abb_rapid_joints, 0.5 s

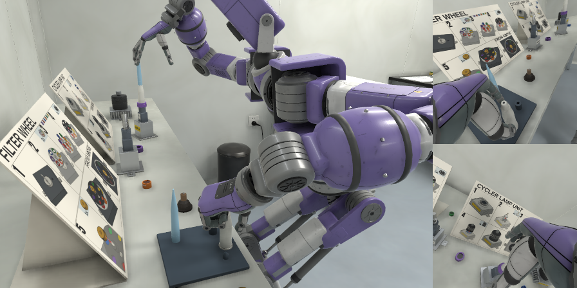R joints 121 60 -35 118 -99 115 -133, 454 -268 304, 0 0 -100, 100 0 0, 96, tips 15 -12 123, 21 106 124, 4 106 125, -13 107 122. L joints 117 129 -93 130 123 -53 -27, 273 366 64, -12 -33 -94, -94 34 0, 23, tips 15 -21 124, 15 -73 125, 6 -44 74, -10 -40 66. Torso joints 295. Base. Camera 335 871 423, -8 -93 -36, -100 9 0
T_ROB_R: MoveAbsJ [121.2,60.4,-34.9,118.4,-98.9,114.6,-133.3], vmax, fine, tool0;
T_ROB_R: g_MoveTo 96.0;
T_ROB_R: Set_thumb [14.9,-12.0,123.1];
T_ROB_R: Set_index [21.1,105.6,124.2];
T_ROB_R: Set_middle [3.9,106.3,125.3];
T_ROB_R: Set_ring [-12.5,106.7,121.6];
T_ROB_L: MoveAbsJ [117.3,128.6,-93.2,129.6,122.8,-53.0,-26.8], vmax, fine, tool0;
T_ROB_L: g_MoveTo 22.8;
T_ROB_L: Set_thumb [14.8,-20.6,124.3];
T_ROB_L: Set_index [15.3,-73.0,125.2];
T_ROB_L: Set_middle [6.4,-43.8,73.9];
T_ROB_L: Set_ring [-9.7,-40.5,65.8];
Set_torso [294.6];
Set_base [0.0,0.0,0.0];

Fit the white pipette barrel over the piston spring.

T_ROB_L: MoveAbsJ [117.3,128.6,-93.1,129.6,122.8,-53.0,-26.8], vmax, fine, tool0;
T_ROB_L: g_MoveTo 12.6;
T_ROB_L: Set_thumb [14.9,-28.2,124.3];
T_ROB_L: Set_index [15.4,-66.2,125.2];
T_ROB_L: Set_middle [6.4,-43.9,74.1];
T_ROB_L: Set_ring [-9.7,-40.5,65.9];
Set_base [-0.1,-0.1,0.0];
